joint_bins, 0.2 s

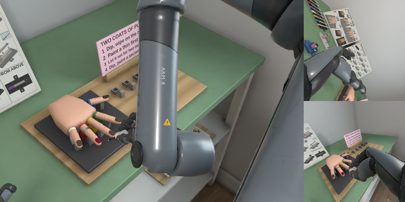R joints 98 34 -121 132 -136 102 39, 395 -155 112, 69 15 -71, 24 -97 3, 8, tips 17 34 124, 24 58 125, 6 59 125, -14 43 56. L joints -34 23 0 130 -88 22 -142, 441 168 267, 48 -86 15, -86 -43 28, 96, tips 17 13 122, 29 -106 123, 6 -107 125, -18 -107 121. Torso joints 682. Base. Camera 133 280 702, 31 -65 -69, -87 -49 8

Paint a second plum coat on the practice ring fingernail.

128 128 128 128 128 128 128 0 128 128 128 128 128 128 128 128 128 128 128 128 128 128 128 128 128 128 128 255 128 128 128 128 128 128 128 128 128 128 128 128 128 128 128 128
